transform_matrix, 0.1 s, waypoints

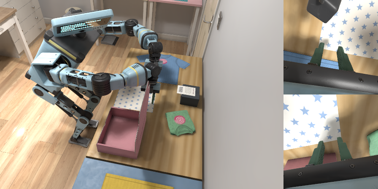R 642 -195 834, 2 -31 -95, 100 6 0, 33. L 626 -13 867, 2 -25 -97, -100 -5 -1, 33. Base. Camera 755 -1097 1813, -12 69 -71, 98 21 4
right matrix: -0.062 0.998 0.016 0.642 0.949 0.064 -0.307 -0.195 -0.308 -0.004 -0.951 0.834; gripper: 0.033
left matrix: 0.046 -0.999 0.017 0.626 -0.968 -0.049 -0.247 -0.013 0.248 -0.005 -0.969 0.867; gripper: 0.033
base: 0.000 0.000 0.000

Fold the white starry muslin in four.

right matrix: -0.061 0.998 0.020 0.646 0.951 0.064 -0.301 -0.199 -0.302 0.001 -0.953 0.820
left matrix: 0.046 -0.999 0.017 0.633 -0.968 -0.049 -0.247 -0.012 0.247 -0.005 -0.969 0.843
